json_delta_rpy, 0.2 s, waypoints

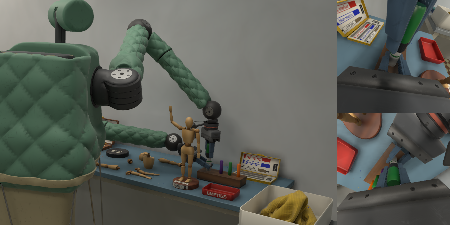R 548 -532 120, 0 0 -100, 84 55 0, 26. L 547 -534 64, -23 -88 -41, -97 25 0, 23. Base. Camera -1553 -741 691, 97 19 -18, 20 -98 5

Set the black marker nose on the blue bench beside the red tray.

{"right": {"position": {"x": -6.5, "y": -9.0, "z": 27.9}, "rotation": {"roll": 0.0, "pitch": 0.1, "yaw": -6.4}, "grip": 0.00}, "left": {"position": {"x": 0.0, "y": -0.4, "z": -0.8}, "rotation": {"roll": -0.2, "pitch": 0.1, "yaw": 0.2}, "grip": 0.00}, "base": {"forward": 0.2, "left": -0.1, "turn_left": 0.0}}
